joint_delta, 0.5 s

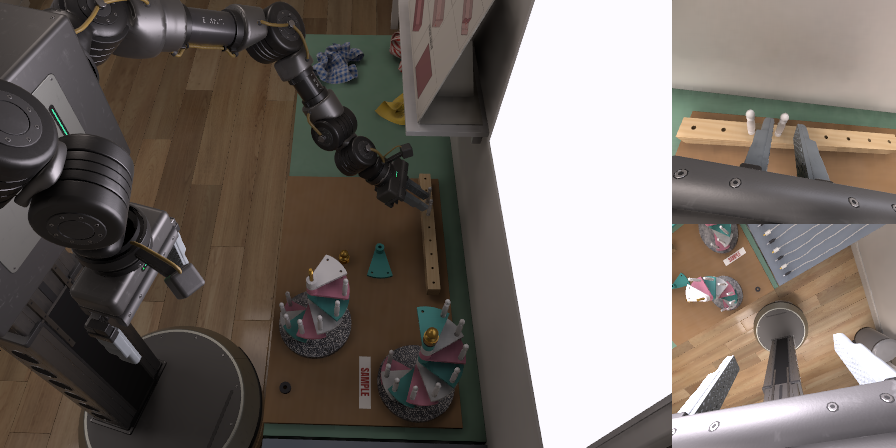R joints 155 14 -125 127 -40 41 -158, 368 -118 575, 0 0 -100, 0 -100 0, 110. L joints 46 53 -99 73 13 -26 96, 609 492 93, 78 10 -61, 13 -99 0, 24. Torso joints 921. Base. Camera 651 -323 1140, -17 54 -82, 96 29 -1

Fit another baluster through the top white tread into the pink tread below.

R500500500501500500501500 L496462509424489536510476 B500500500
